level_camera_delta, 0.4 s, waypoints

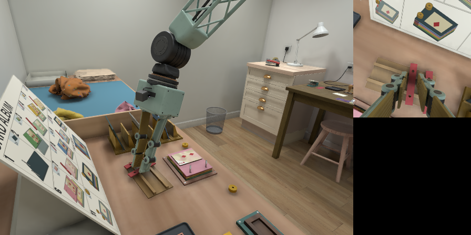R -93 377 516, -24 94 -24, -72 0 69, 25. Base. Camera 1218, 1 40 92, 100 -3 0

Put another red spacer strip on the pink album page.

R499502500500500500488 B500500500
